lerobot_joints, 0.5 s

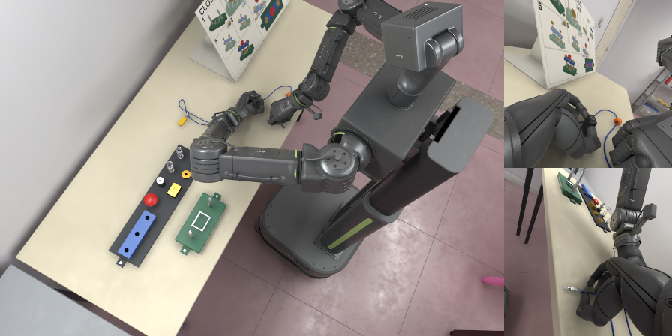R joints 66 32 -113 128 17 -58 65, 316 13 2, 0 -1 -100, 60 80 0, 6, tips 15 26 91, 15 53 92, 6 36 62, -8 34 55, -18 33 50. L joints 79 33 -132 91 33 31 107, 398 -1 28, -59 -70 -40, -78 63 5, 7, tips 15 -25 90, 15 -51 92, 5 -38 52, -9 -36 47, -18 -35 43. Torso joints 723. Base. Camera 80 643 1292, 15 -32 -94, -79 -60 8
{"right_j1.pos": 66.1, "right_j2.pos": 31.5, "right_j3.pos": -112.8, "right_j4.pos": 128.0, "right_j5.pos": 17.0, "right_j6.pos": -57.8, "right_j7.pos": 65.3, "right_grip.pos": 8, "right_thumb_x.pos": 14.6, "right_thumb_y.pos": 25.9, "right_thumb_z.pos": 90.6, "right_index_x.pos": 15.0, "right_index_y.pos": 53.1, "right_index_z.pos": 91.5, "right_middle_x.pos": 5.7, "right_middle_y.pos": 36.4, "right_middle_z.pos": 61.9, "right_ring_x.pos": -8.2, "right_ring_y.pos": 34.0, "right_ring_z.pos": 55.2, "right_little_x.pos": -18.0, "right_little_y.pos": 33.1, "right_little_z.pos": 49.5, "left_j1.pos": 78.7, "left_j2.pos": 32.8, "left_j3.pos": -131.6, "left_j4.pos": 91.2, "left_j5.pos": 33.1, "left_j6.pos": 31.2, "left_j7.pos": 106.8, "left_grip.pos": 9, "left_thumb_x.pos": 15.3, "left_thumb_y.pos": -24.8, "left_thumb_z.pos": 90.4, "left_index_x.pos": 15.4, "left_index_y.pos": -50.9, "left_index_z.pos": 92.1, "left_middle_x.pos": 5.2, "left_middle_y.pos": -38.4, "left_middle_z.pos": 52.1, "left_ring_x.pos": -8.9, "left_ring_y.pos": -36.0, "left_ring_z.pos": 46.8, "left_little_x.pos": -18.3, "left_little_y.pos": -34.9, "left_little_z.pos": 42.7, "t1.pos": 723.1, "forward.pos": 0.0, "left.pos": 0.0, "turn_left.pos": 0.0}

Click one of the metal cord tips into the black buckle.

{"right_j1.pos": 78.0, "right_j2.pos": 30.0, "right_j3.pos": -121.6, "right_j4.pos": 123.3, "right_j5.pos": 30.0, "right_j6.pos": -35.7, "right_j7.pos": 46.1, "right_grip.pos": 8, "right_thumb_x.pos": 14.8, "right_thumb_y.pos": 25.6, "right_thumb_z.pos": 91.0, "right_index_x.pos": 14.9, "right_index_y.pos": 53.4, "right_index_z.pos": 91.6, "right_middle_x.pos": 5.7, "right_middle_y.pos": 36.7, "right_middle_z.pos": 61.8, "right_ring_x.pos": -8.3, "right_ring_y.pos": 34.0, "right_ring_z.pos": 54.8, "right_little_x.pos": -18.3, "right_little_y.pos": 33.1, "right_little_z.pos": 49.3, "left_j1.pos": 78.7, "left_j2.pos": 32.8, "left_j3.pos": -131.6, "left_j4.pos": 91.3, "left_j5.pos": 33.1, "left_j6.pos": 31.2, "left_j7.pos": 106.8, "left_grip.pos": 0, "left_thumb_x.pos": 15.8, "left_thumb_y.pos": -32.8, "left_thumb_z.pos": 86.6, "left_index_x.pos": 16.8, "left_index_y.pos": -42.0, "left_index_z.pos": 87.1, "left_middle_x.pos": 5.2, "left_middle_y.pos": -38.5, "left_middle_z.pos": 52.0, "left_ring_x.pos": -9.1, "left_ring_y.pos": -36.2, "left_ring_z.pos": 46.5, "left_little_x.pos": -18.0, "left_little_y.pos": -34.9, "left_little_z.pos": 42.7, "t1.pos": 722.6, "forward.pos": 0.0, "left.pos": 0.0, "turn_left.pos": 0.0}
